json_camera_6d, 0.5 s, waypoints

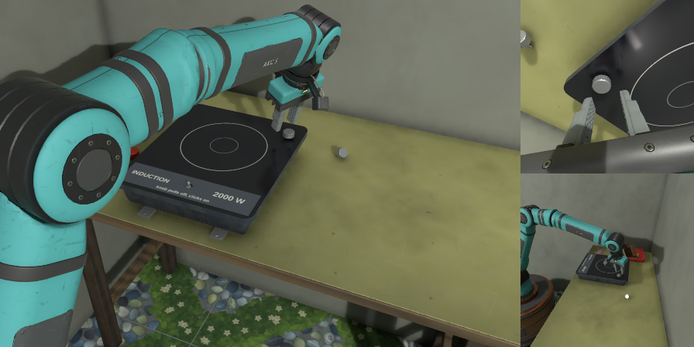R 52 -113 1059, -18 60 78, -76 41 -50, 35. Base. Camera 639, 1 -80 -59
{"arm": {"position": [0.052, -0.113, 1.059], "rotation": [0.621, 0.683, -0.385, -0.763, 0.413, -0.498], "gripper": 0.035}, "base": [0.000, 0.000, 0.000]}

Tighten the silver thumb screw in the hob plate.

{"arm": {"position": [0.057, -0.112, 1.053], "rotation": [0.964, -0.050, 0.260, 0.239, 0.592, -0.770], "gripper": 0.035}, "base": [0.000, 0.000, 0.000]}
